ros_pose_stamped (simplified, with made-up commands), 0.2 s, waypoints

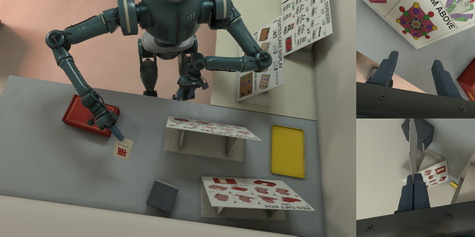R 562 -315 204, 78 50 -37, -56 30 -77, 0. L 385 6 158, 40 -31 -87, 16 -91 39, 56. Base. Camera 905 -206 1313, -33 13 -93, 17 98 8
right_pose: {position: {x: 0.5617, y: -0.3153, z: 0.2041}, orientation: {x: -0.579, y: 0.593, z: -0.116, w: 0.547}}
right_gripper: {position: 0.0002}
left_pose: {position: {x: 0.3852, y: 0.0059, z: 0.1576}, orientation: {x: 0.959, y: 0.118, z: 0.185, w: 0.182}}
left_gripper: {position: 0.0559}
base: {forward: 0.0000, left: 0.0000, turn_left: 0.000}

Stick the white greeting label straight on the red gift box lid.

right_pose: {position: {x: 0.5208, y: -0.3471, z: 0.2041}, orientation: {x: -0.584, y: 0.588, z: -0.113, w: 0.549}}
right_gripper: {position: 0.0001}
left_pose: {position: {x: 0.3850, y: 0.0061, z: 0.1577}, orientation: {x: 0.959, y: 0.118, z: 0.185, w: 0.182}}
base: {forward: 0.0000, left: -0.0001, turn_left: 0.000}
